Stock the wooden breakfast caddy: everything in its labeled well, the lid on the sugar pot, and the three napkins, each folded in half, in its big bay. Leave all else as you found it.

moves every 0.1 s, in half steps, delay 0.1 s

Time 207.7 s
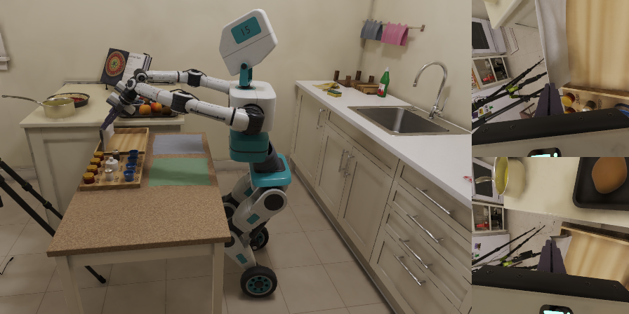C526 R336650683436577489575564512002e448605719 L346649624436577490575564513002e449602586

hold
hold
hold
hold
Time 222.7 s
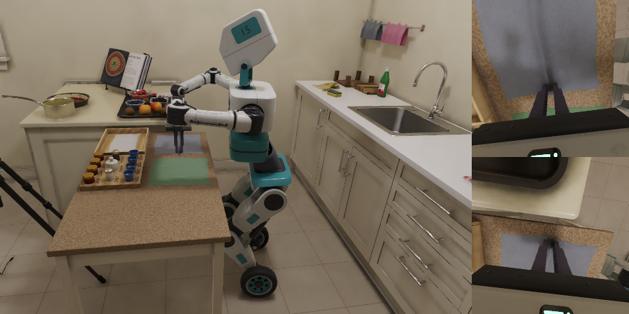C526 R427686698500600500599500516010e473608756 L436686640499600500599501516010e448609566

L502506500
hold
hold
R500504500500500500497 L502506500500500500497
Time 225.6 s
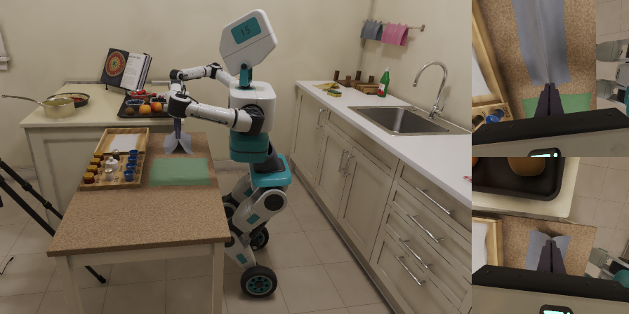C526 R426664698500600500599500516002e475600756 L435664639500600500599500516002e450599566

R494460499 L496460499
R491462497500500502500 L491462497500500502500
R487462498501500504500 L487462496499500504500
R481462495499500506500e499478492 L481462495499500506500
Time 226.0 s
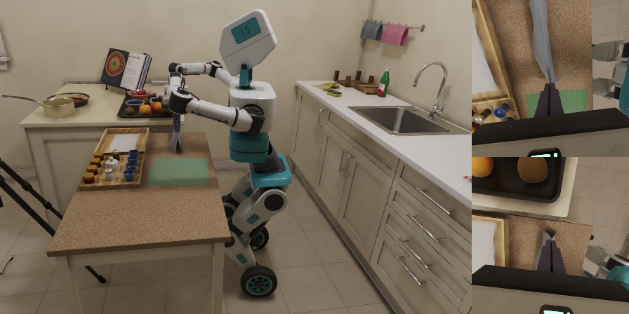C526 R425655698499600500599501516002e474597754 L434655639499600500599501516002e451594566

R475464494499500508500 L475464496497500509500
R466468494498500513500 L466468494498500513500
R458472491498500514500 L458472491496500515500
R450478490497500517500 L449476489497500517500
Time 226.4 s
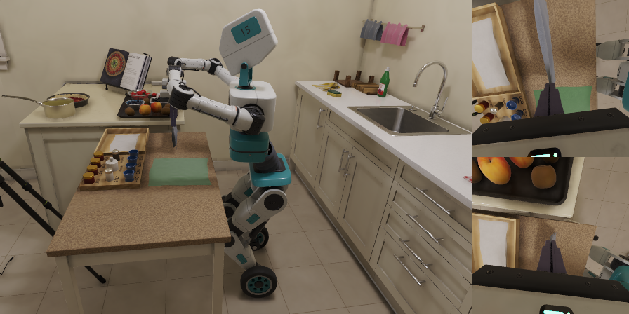C526 R419647697493600499598507516002e473594753 L428647638493600499599507515002e452590567

R443482490497500519500 L445484489497500517500
R439488488497500519500 L441488488497498519500
R437490487497500519500 L437490487497498519500
R435492487497500519500 L435492487497500519500
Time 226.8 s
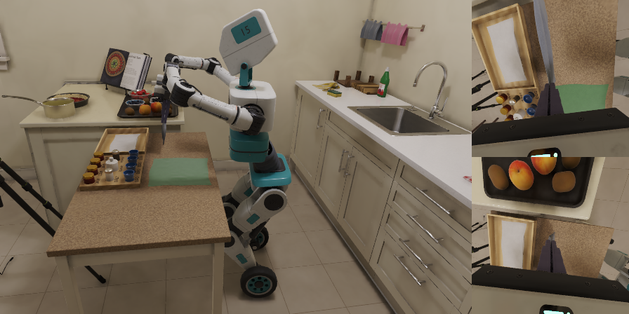C526 R407643694480598497597520515002e471593750 L417643636480598496597520516002e453587567

R433494489498498521500 L435494489498500521500
R433496489498500521500 L435496489498500521500
R433498487497500519500e487498486 L435498487497500519500
R435500487497500517500 L435500487497500517500
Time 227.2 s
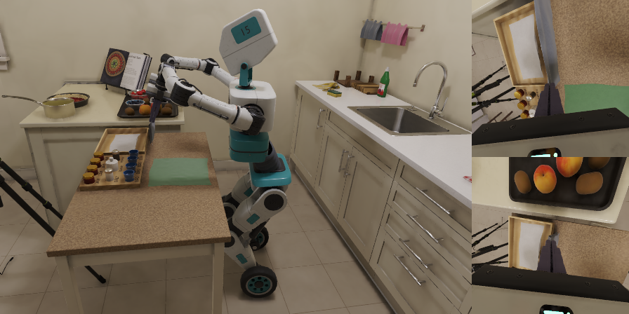C526 R392642692467594495593534515002e467593747 L402642633467594494593534516002e453587568

R435500489497500519500 L435500489497500517500
R437502491497500519500 L437502491497500517500
R439502490497500517500 L439502490497500517500
R441504490496500515500 L441502490498500514500
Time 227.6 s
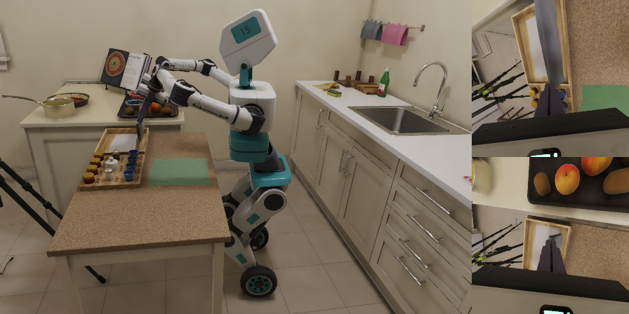C526 R378642689455589493588546514002e464594743 L388642630455589492588545514002e452588569

R444504492498500513500 L443504490498500514500
R446504493498500513500 L446506491498500513500
R448506493498500513500 L448506493498500513500
R450506492498500513500 L450506492498500513500
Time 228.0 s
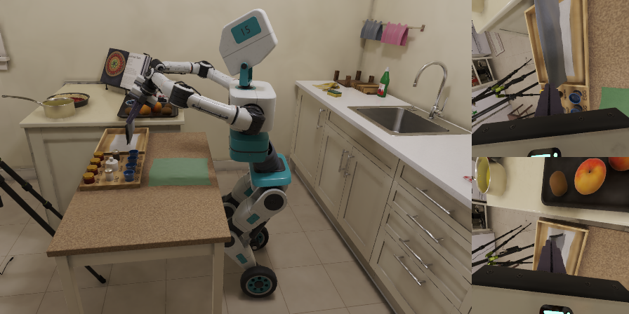C526 R365643687447584491583554514002e460597739 L375643628447584491583554514002e451591572

R452506492498500511500 L452506492498500511500
R454506494500500510500 L454506494499502508500
R459506495499500508500 L459506495499502508500
R462506494499500506500 L462506492499500508500
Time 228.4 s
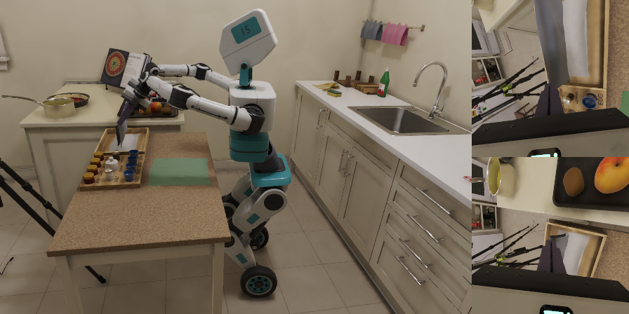C526 R355644686441580490579560513002e456599734 L364644627441580490579560513002e450594574

R466508494499500506500 L466508494
R469510495 L469510495499500504500
R473510499 L473510497
R477508498500500502500 L477508496
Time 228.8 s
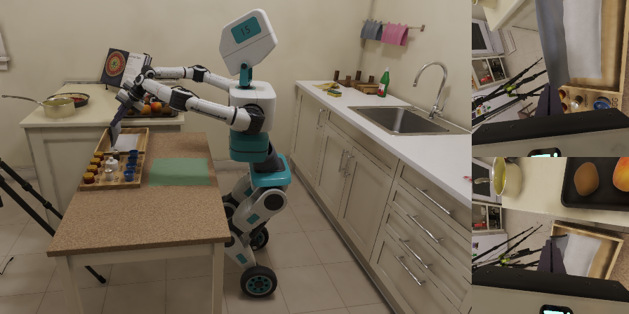C526 R347646684438578490577563513002e453601729 L356646626438578490577563513002e450597578

R479508498 L481508497500500502500
R484506499500500502500 L484506499
R486506498 L486504498
R490504500498500502500 L492504499
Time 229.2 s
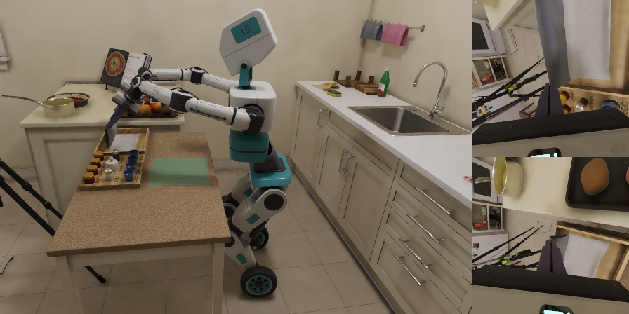C526 R342648684437577490576564513002e451603726 L352648625437577490576564512002e449599580

R494502499 L496504499
hold
hold
hold
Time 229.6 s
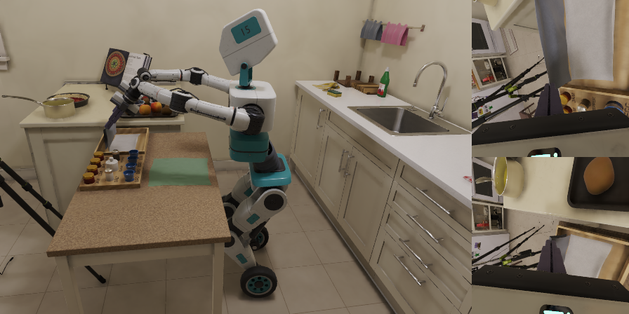C526 R341649684437577489576564513002e450604725 L351649625437577490576564512002e449600582

hold
hold
hold
hold
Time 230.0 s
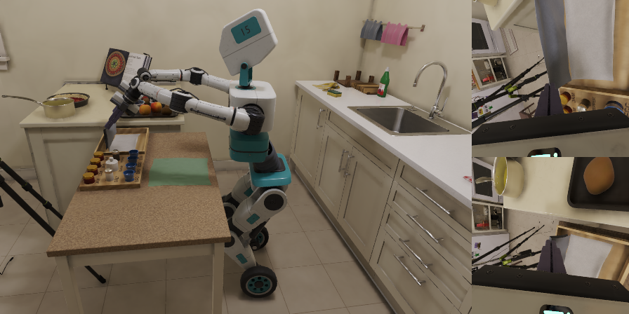C526 R341649683437577489576564513002e450604725 L351649625437577490576564512002e449600581

hold
hold
hold
R502502500 L500502500
R504504501 L502504500
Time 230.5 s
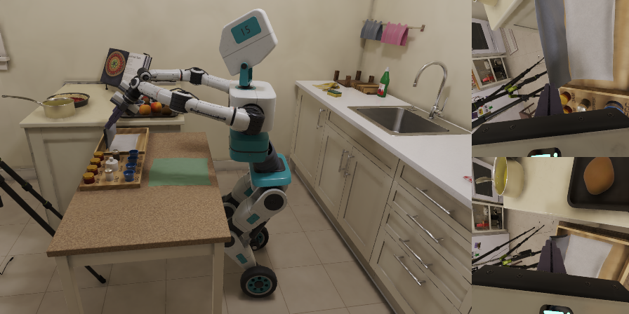C526 R341649684437577489576564513002e450604725 L351649625437577490576564512002e449600581

R506510501 L506508501
R509512503 L508512501
R511514502 L513516502
R513516502 L514516502
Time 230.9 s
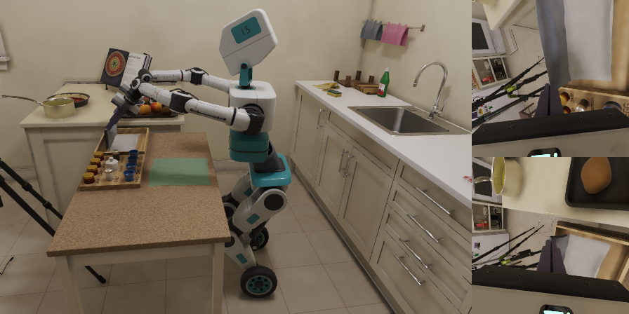C526 R342650684437577489576564513002e451604726 L352650625437577490576564512002e449600580

R514516502 L514514502
R517514503 L517514503
R519514503e509494517 L519514503
R519514503e509496517 L516514501
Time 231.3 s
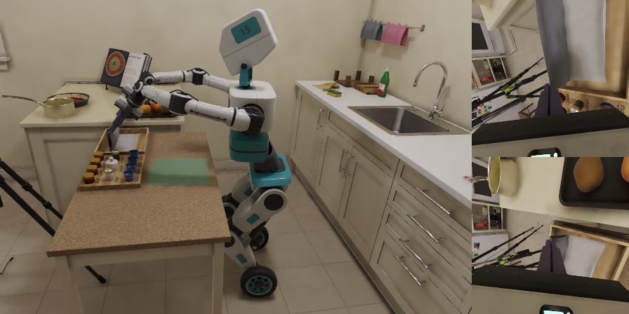C526 R345654684436576489575564513002e453605730 L355654626437577490576564512002e449600577

R517512503 L516514501
R517516503 L519516503
R519518503 L519518503e503492491
R519518503 L519518503e503494491
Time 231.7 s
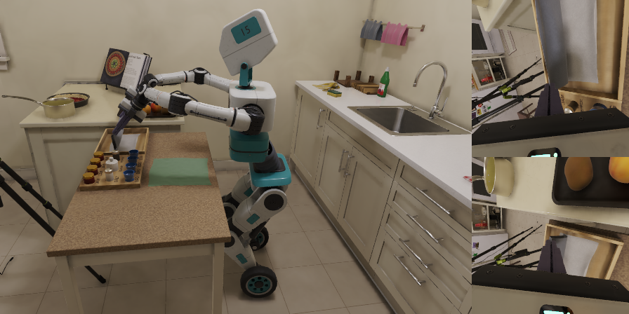C526 R349657685437576489575564513002e455605734 L359657626437577490576564512002e449601574

R519518505 L519516503
R519518503 L519518503
R519518503 L519520503
R519518503 L521518502
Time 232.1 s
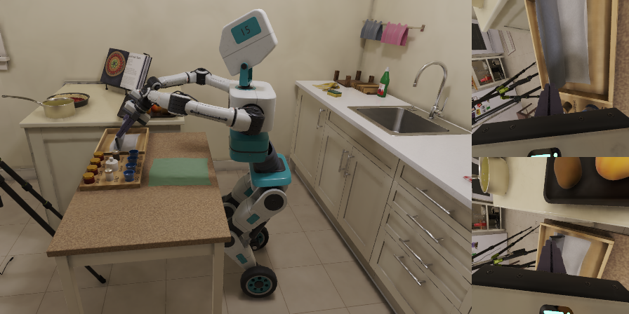C526 R354661685436576489575564513002e457606738 L363661627437577490576564513002e449600573

R519518505 L519518503
R519518505 L519518503
R519520503 L519520503
R519520503 L519518503
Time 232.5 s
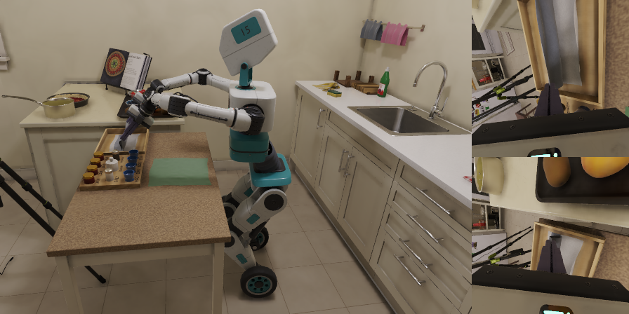C526 R358665686437576489575564513002e459607741 L368665627437577490576564512002e449601571

R519518503 L519518503
R519516503 L521518502
R519518503 L519518503
R519518503 L517516503
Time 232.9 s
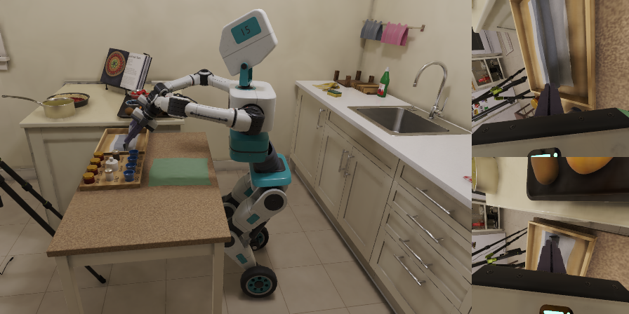C526 R362669687436576489575564512002e461609744 L372669628437577490576564512002e449602570

R517518503 L517516503
R517518503 L517518503
R515516504 L516518501
R515516504 L514516502
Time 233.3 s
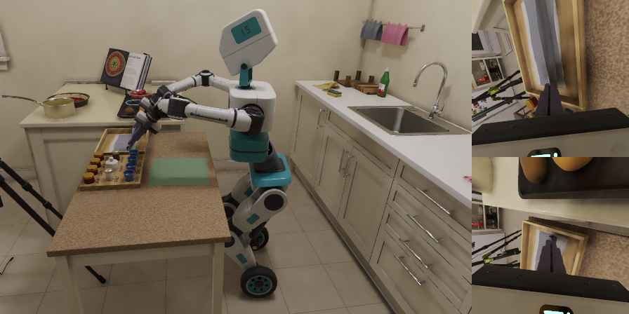C526 R366673687436576489575564512002e463610746 L376673629437577490576564512002e448603569

R515516504 L514516502
R514516502 L514516502
R513514502 L513514502
R511512502e505496505 L511512502
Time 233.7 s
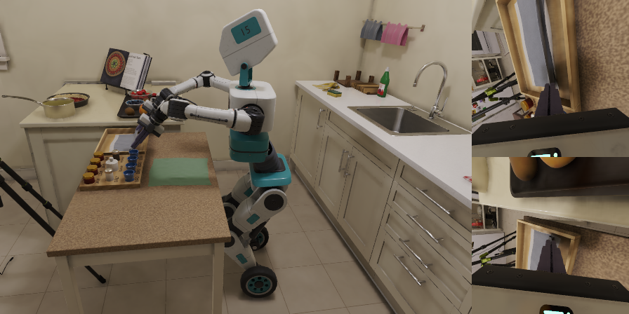C526 R369676688437576489575564513002e464612748 L379676629437577490576564512002e448604569

R509508503 L509508503
R504504501 L506506501
hold
R500502500
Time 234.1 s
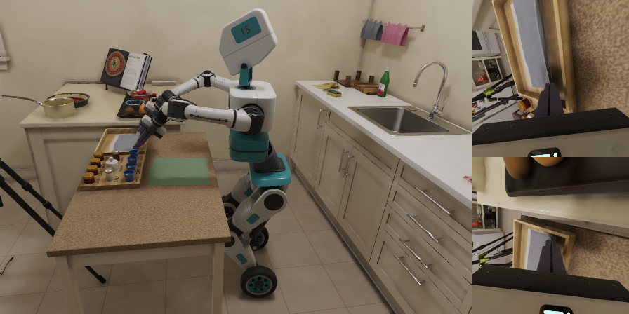C526 R371678688437577489575564513002e465612749 L381678630437577490576564512002e448605569

hold
hold
R500500500500500500514 L500500500500500500514
hold
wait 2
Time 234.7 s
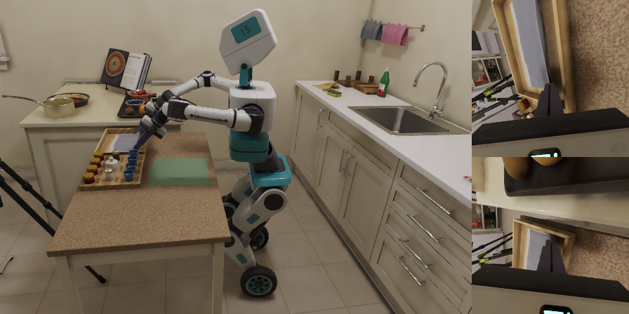C526 R371679688437577489576564513002e465612749 L381679630437577490576564512011e448605569

hold
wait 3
R502498500 L500498500
R504494501 L504494499
R508488501 L508488501
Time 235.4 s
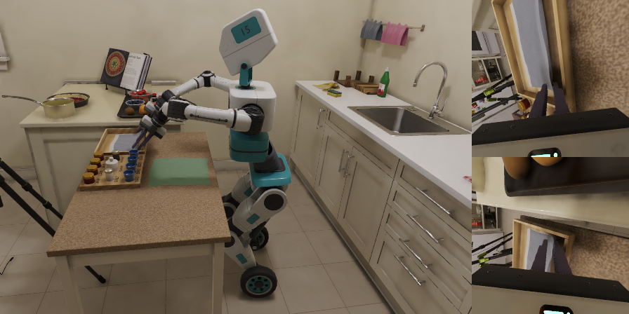C526 R371678688437577489576564513016e465612749 L381678630437577490576564512016e448605569

R510484500 L511484502
R513482502 L513482502
R515480504 L515478504
R517476503502502498500 L517476503
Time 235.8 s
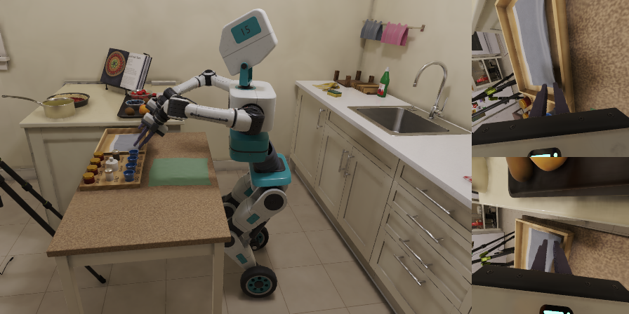C526 R374675689437576489575564513016e467610751 L384675630437577490576564512016e449603568

R518472501 L519474503500500498500
R521470502501500494500 L518470501501500494500
R523468502501500492504 L523468502501500492504
R528466497502500489500 L530468497502500489500
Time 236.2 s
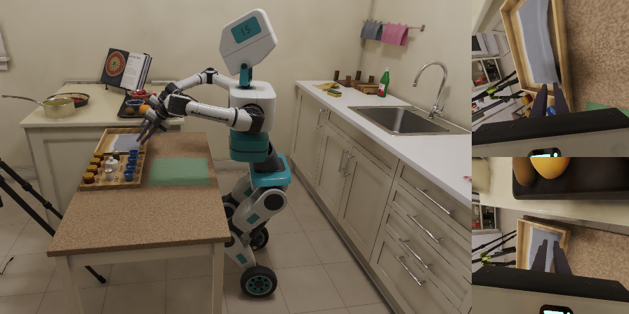C526 R378668689439579490578562513016e469608752 L388668631439579490578562513016e449599567

R537470490504500485513 L537470490504500485513
R547474480502500479500 L546474482502500479500
R554480474504500475510 L554478474502498475511
R560482469505500473500 L562482469503500473500
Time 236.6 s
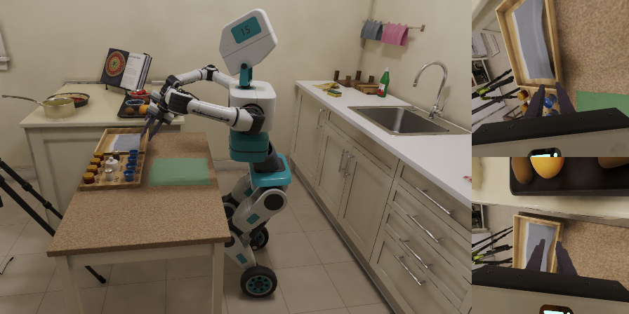C526 R387662686449586492585551513038e469603751 L397662628449586492585551514039e451595562

R563482467505500473508e483470472 L563484467505500473507
R559484467504500475500e485472474 L557484468504500475500
R550488473502500479503e486480476 L550486473502500477503
R535492482503500483500 L535492482501498484500
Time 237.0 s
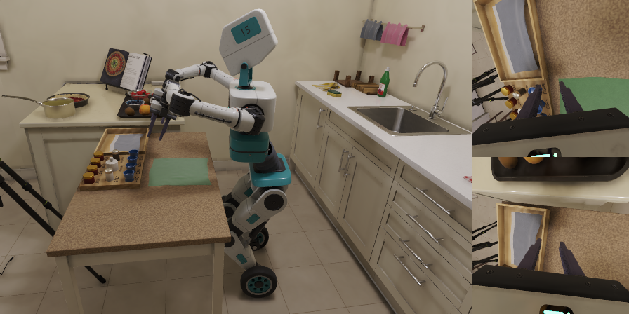C526 R401658679466594495593534515050e465597746 L410658621466594495593534515050e454593553

R520496488502500489500 L523496490500498490500
R509498494 L511498496501500496500
hold
hold
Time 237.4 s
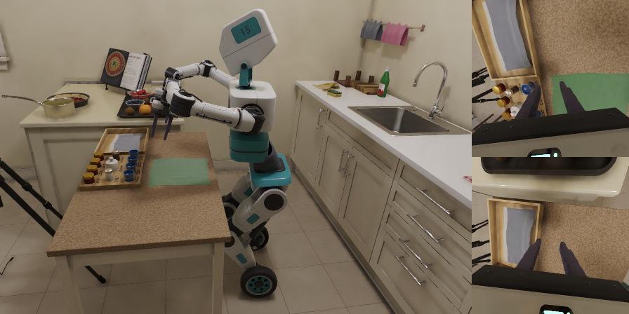C526 R405657677472596496595528515050e464595743 L415657619472596496595528516050e455593550

hold
hold
R505500493500500498500 L503502491500500498500
R509502484499500496500 L509502482499500496500
R519504470501500496500 L519504468501500494500
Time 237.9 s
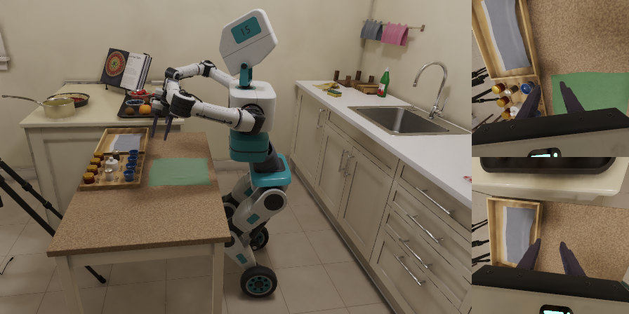C526 R405657676473596496595527515050e463595743 L415657617473596496595527516050e455593549

R527506459501500494500 L527504457501500494500
R535504445503500491500 L533506446503500491500
R538506439502500489500 L536506439502502489500e532502442
R539506434502502489500 L537508435502502487500e535504443
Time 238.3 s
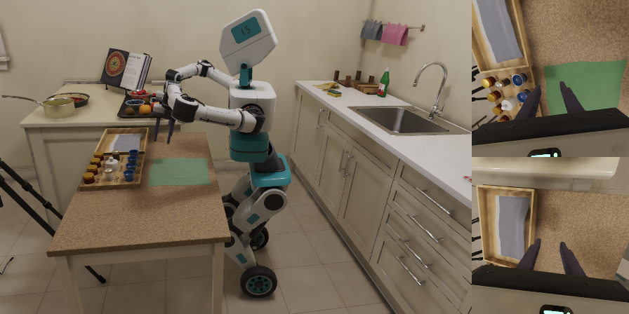C526 R412658666479598497596522516050e460594737 L421658607479598497596522516050e459594540

R540506436500502490500 L538506437500500490500
R542506436500500488500 L540506436500500490500
R542508438502500487500e481490447 L540506436500502488500
R540508436502502489500 L537506435502502487500
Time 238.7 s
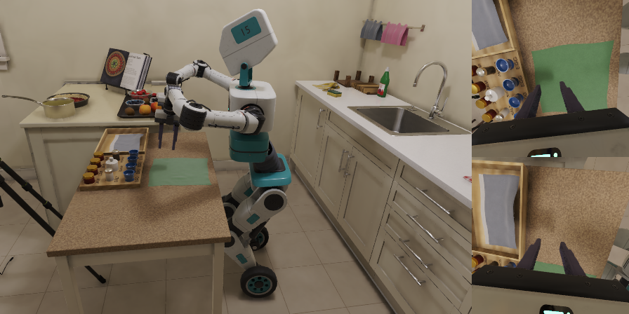C526 R421660652487599498598513515050e454593726 L430660593486599498598514515050e468596527

R540506436500502490500 L537506435502500489500
R542506436500500490500 L540508436500500490500
R540508438500500490500 L540508438500500488500
R536510441501500492500 L534510441500500490500
